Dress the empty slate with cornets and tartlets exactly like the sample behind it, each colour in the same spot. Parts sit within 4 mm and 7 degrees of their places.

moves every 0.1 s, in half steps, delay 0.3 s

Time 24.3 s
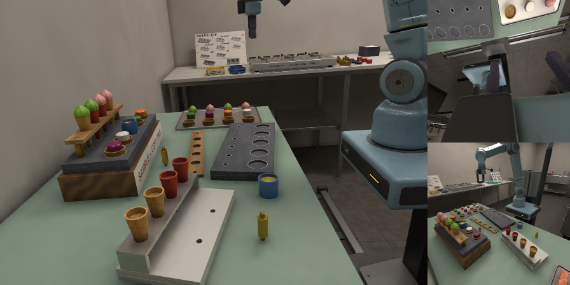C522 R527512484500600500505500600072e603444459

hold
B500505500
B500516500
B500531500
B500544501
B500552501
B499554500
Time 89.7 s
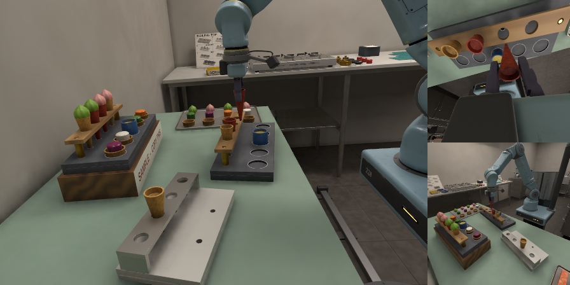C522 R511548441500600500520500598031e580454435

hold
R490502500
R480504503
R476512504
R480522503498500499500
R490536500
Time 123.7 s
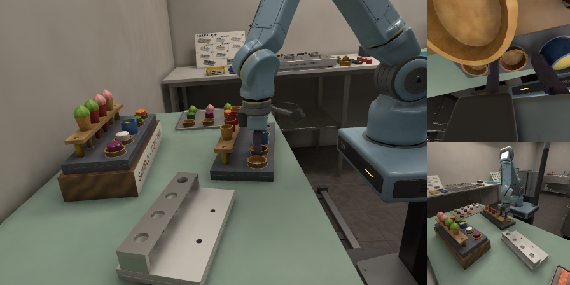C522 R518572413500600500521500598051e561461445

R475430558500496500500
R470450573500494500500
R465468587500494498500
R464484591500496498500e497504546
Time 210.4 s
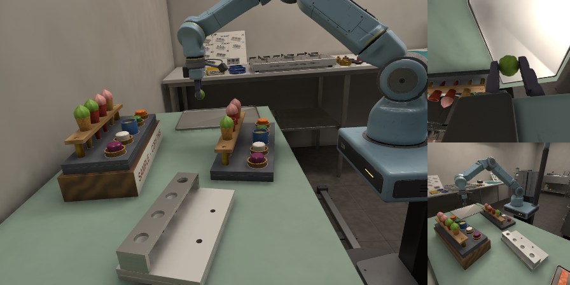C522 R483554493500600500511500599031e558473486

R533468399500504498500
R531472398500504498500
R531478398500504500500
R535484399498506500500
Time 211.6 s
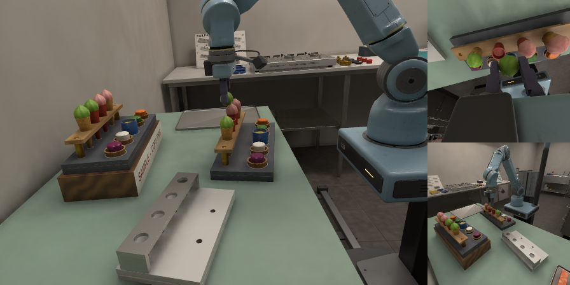C522 R502549430500600500520500598031e566457458

hold
hold
hold
hold
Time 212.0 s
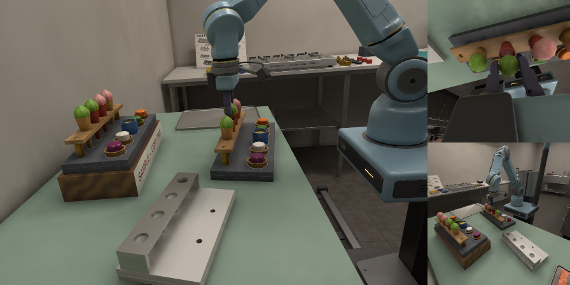C522 R503553428500600500520500598031e565458457

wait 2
R498506500
R497512503
R497514503
R498514500
R500514498
R500512500
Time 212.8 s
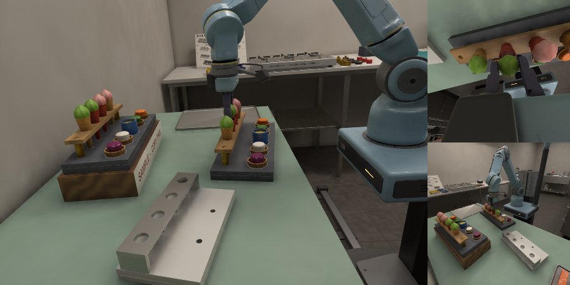C522 R502554428501600500520500598031e564459458

hold
R500502500
hold
hold
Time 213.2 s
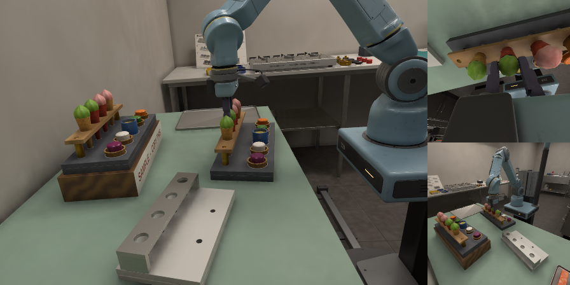C522 R502557428500600500520500598031e562460457

R500500500500500500510
R500500500500500500507
hold
hold
R500498500
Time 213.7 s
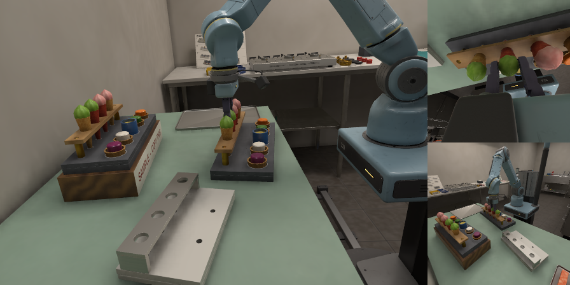C522 R502557428500600500520500598032e562460457

R500488498
R501476496
R501462498
R502454501
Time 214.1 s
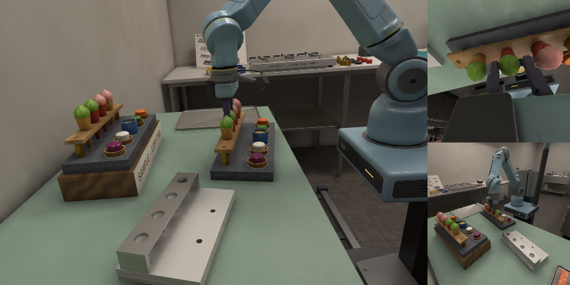C522 R502557428500600500520500598038e562460457

R514458509
R533464519
R553464532
R570464543
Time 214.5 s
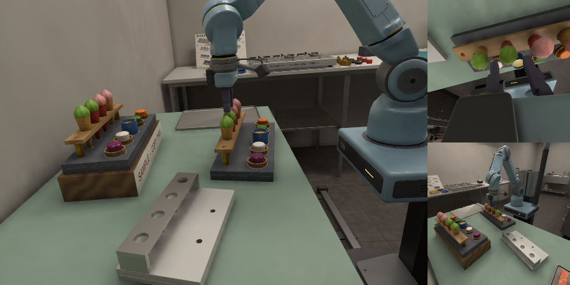C522 R503548428500600500520500598038e568456457

R577466547
R579468547500500500500
R580472549
R582472550
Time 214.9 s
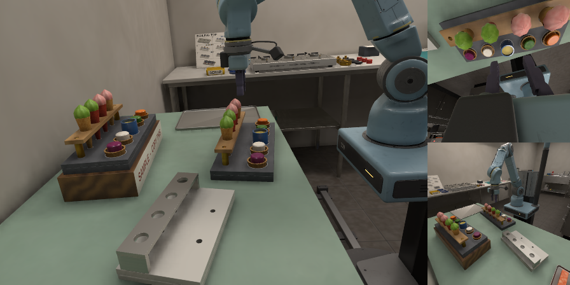C522 R516540435500600500520500598038e585448458

R580474549
R582476550
R584478550
R579482547
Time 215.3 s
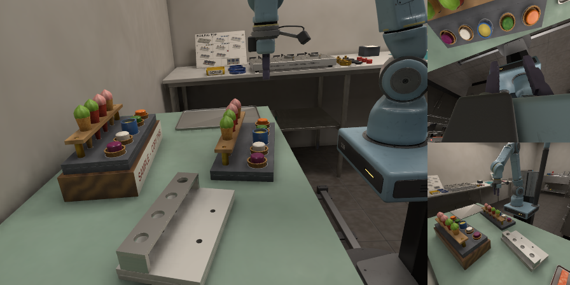C522 R533534446500600500521500598038e606442452

R565488540
R556494534
R537498524
R522502513500502500500
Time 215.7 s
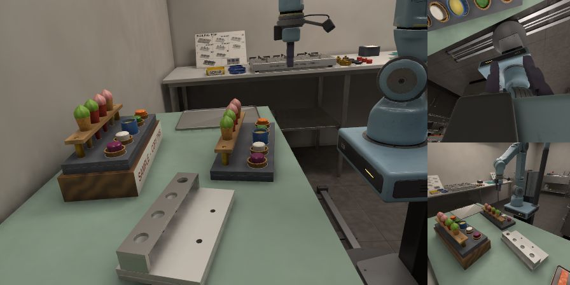C522 R549530455500600500521500598038e620441444

R510502506
hold
hold
hold
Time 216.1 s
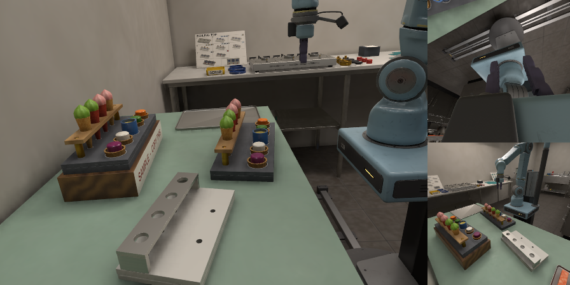C522 R558530460500600500521500598038e628441439

hold
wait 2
R489504497500498500503
R473510490500496500500
R448520482500490500500
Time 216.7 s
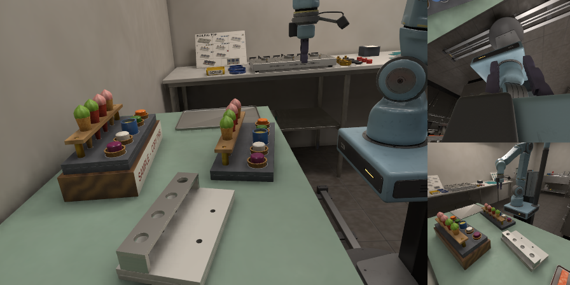C522 R558529460500600500521500598038e628441439

R430526474500482500500
R416530469500474500500
R413530465500468500500
R411532466500466500500
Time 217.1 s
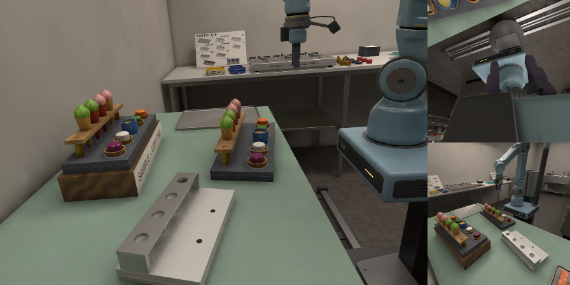C522 R550532457500600500516500599041e622441444

R411532466500466502500e401524551
R411532466500466502500
R414530467498470500500
R427526472498478500500
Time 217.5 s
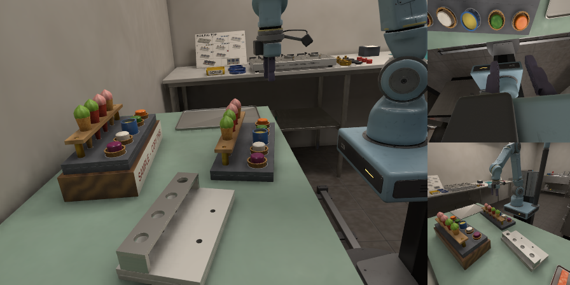C522 R531539450501600500492500600041e601443455

R439522478500484502500
R459514485500490502500
R475508490
hold
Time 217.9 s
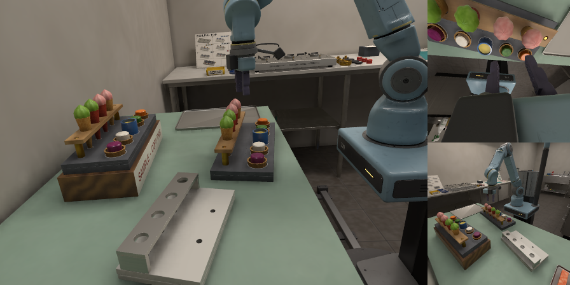C522 R514546444501600500472501596041e581450463

R498502499
hold
hold
hold
